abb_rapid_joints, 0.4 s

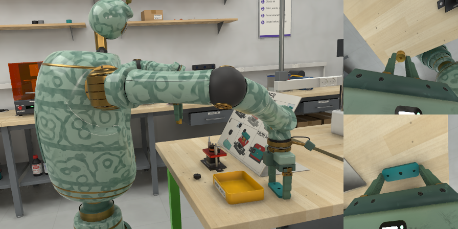R joints 101 45 -119 81 -104 75 -154, 541 -324 862, 0 0 -100, -22 -98 0, 91. L joints 109 54 -100 124 126 -103 59, 401 220 999, 0 0 -100, -68 -74 0, 25. Torso joints 317. Base. Camera 21 -1025 1262, 26 95 -19, 96 -28 -6
T_ROB_R: MoveAbsJ [101.1,45.0,-119.3,81.1,-104.2,75.2,-154.4], vmax, fine, tool0;
T_ROB_R: g_MoveTo 90.8;
T_ROB_L: MoveAbsJ [108.7,54.3,-100.4,124.5,126.3,-102.8,59.0], vmax, fine, tool0;
T_ROB_L: g_MoveTo 25.1;
Set_torso [316.6];
Set_base [0.0,0.0,0.0];

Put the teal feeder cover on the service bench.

T_ROB_R: MoveAbsJ [101.1,44.9,-119.3,81.1,-104.2,75.2,-154.4], vmax, fine, tool0;
T_ROB_R: g_MoveTo 109.8;
T_ROB_L: MoveAbsJ [108.8,54.2,-100.4,124.4,126.3,-102.8,59.0], vmax, fine, tool0;
T_ROB_L: g_MoveTo 0.9;
